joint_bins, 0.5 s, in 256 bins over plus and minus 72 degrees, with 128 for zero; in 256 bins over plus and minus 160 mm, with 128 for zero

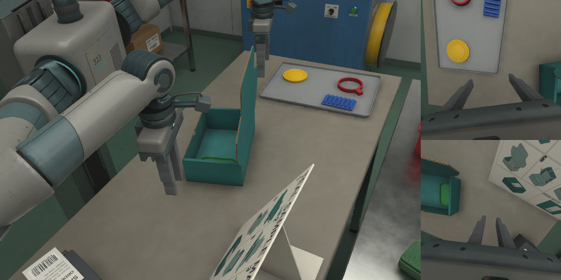R joints 116 70 -94 130 -70 100 -121, 419 -359 1021, 0 0 -100, 2 -100 0, 30. L joints 113 49 -106 115 105 -85 63, 534 250 964, -1 -1 -100, -1 -100 1, 105. Torso joints 619. Base. Camera 671 -864 1580, -23 74 -64, 97 22 -10

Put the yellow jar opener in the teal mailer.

128 128 128 128 128 128 128 60 122 130 126 96 124 126 95 209 128 128 128 128
